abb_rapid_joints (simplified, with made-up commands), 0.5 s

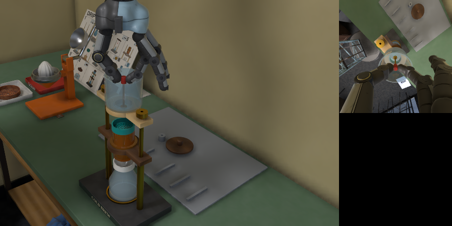R joints -16 27 -18 129 19 26 -1, 555 0 386, 1 -1 -100, 96 -27 1, 8, tips 0 -17 175, 30 95 176, 0 14 177, -30 95 176. Torso joints 793. Base. Camera 448 -808 771, 23 83 -51, 97 -23 6
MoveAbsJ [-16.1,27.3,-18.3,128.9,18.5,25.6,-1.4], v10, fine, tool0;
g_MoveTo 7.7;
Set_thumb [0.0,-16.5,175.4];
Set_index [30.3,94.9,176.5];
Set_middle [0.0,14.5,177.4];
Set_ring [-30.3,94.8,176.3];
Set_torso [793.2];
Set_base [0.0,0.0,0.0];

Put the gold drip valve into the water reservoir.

g_MoveTo 9.4;
Set_thumb [0.0,-17.7,175.4];
Set_index [30.3,94.8,176.5];
Set_middle [0.0,15.6,177.4];
Set_ring [-30.3,94.9,176.0];
Set_base [0.1,0.0,0.0];
